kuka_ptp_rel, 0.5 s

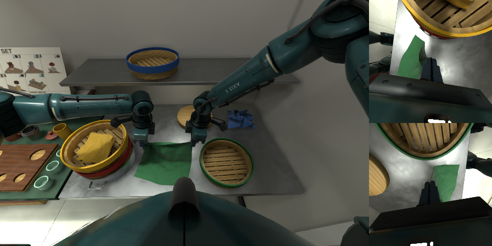R joints 115 3 -146 95 -47 33 144, 445 -35 146, -1 14 -99, -100 -2 1, 2. L joints 84 35 -101 101 78 -88 -17, 443 174 149, -1 20 -98, 100 9 1, 3. Torso joints 482. Base. Head 0 46. Camera 110 0 611, 70 0 -72, 0 -100 0

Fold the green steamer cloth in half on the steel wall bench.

R: PTP_REL {A1 -14.78, A2 4.15, A3 10.61, A4 -17.41, A5 -10.89, A6 11.57, A7 -3.24}
R: GRIP(0.0)
L: PTP_REL {A1 -3.20, A2 -6.35, A3 -0.50, A4 -16.98, A5 -0.65, A6 4.32, A7 -9.54}
L: GRIP(4.1)
